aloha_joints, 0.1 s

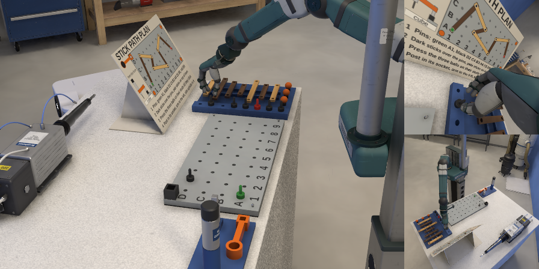R joints -46 64 61 18 0, 563 550 980, 0 0 -100, 69 72 0, 26, tips 15 26 125, 24 67 125, 6 67 125. Torso joints 768. Base. Camera -1159 471 1774, 87 6 -49, 5 -100 -4
[-0.809, 1.123, 1.070, 0.306, -0.002, 0.27, 0.015, 0.026, 0.125, 0.024, 0.067, 0.125, 0.006, 0.067, 0.125, 0.768, 0.000, 0.000, 0.000]

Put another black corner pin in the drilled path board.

[-0.808, 1.127, 1.072, 0.294, -0.002, 0.27, 0.015, 0.026, 0.125, 0.024, 0.067, 0.125, 0.006, 0.067, 0.125, 0.768, 0.000, 0.000, 0.000]
